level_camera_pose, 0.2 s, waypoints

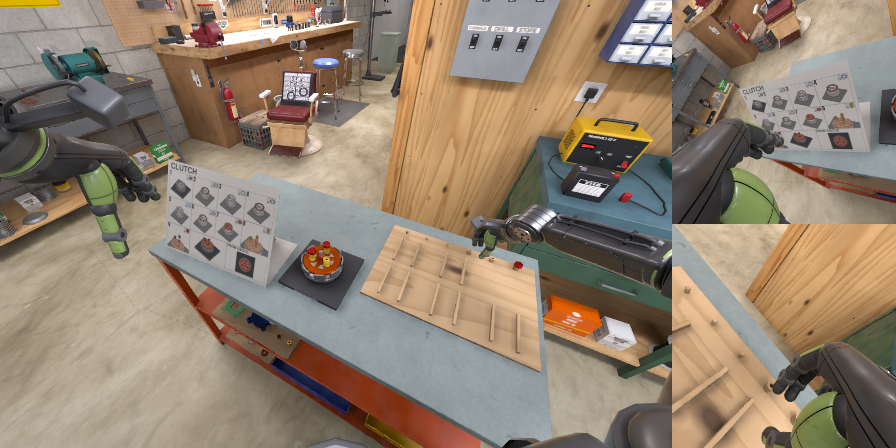R 424 554 499, 1 100 0, 17 0 99, 33, tips 15 23 124, 24 70 125, 6 71 125, -10 40 66, -22 39 59. L -278 230 265, 0 100 0, 22 0 -97, 96, tips 15 12 123, 21 -106 124, 4 -106 125, -13 -107 122, -28 -104 102. Base. Camera 657, 0 67 74, 100 0 0
R606638375501600500517500599033t500500500i500500500m500500500r500500500l500500500 L431558316500600500522500403096t500500500i500500500m500500500r500500500l500500500 B500500500

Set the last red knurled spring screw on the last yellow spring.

R620640375501600500509500600033t499500500i500500501
